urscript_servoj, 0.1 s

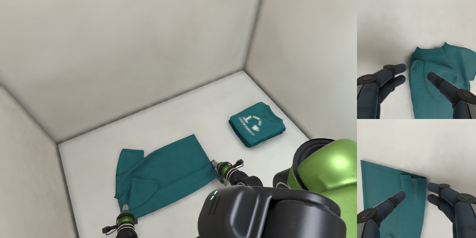R joints 5 -40 133 25 -33 145, 365 -217 72, 41 0 -91, -89 -24 -40, 36, tips 0 -27 145, 12 26 146, -12 26 147. L joints 5 -40 133 26 -33 144, 362 215 71, 41 0 -91, 88 -25 40, 36, tips 0 27 145, 12 -26 146, -12 -26 147. Torso joints 636. Base. Camera 41 99 1107, 53 -23 -82, -44 -90 -4
servoj([0.0939, -0.6979, 2.3232, 0.4441, -0.5727, 2.5339]) # right
rq_move(181) # right
set_thumb([0.000, -0.027, 0.145]) # right
set_index([0.012, 0.026, 0.146]) # right
set_middle([-0.012, 0.026, 0.147]) # right
servoj([0.0915, -0.7068, 2.3249, 0.4610, -0.5693, 2.5122]) # left
rq_move(181) # left
set_thumb([0.000, 0.027, 0.145]) # left
set_index([0.012, -0.026, 0.146]) # left
set_middle([-0.012, -0.026, 0.147]) # left
set_torso([0.636])
set_base([0.000, 0.000, 0.0000])

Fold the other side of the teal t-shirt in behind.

servoj([0.0931, -0.6801, 2.3346, 0.4167, -0.6145, 2.5700]) # right
rq_move(182) # right
servoj([0.0794, -0.6837, 2.3405, 0.4043, -0.6146, 2.5728]) # left
set_base([0.000, 0.000, 0.0002])
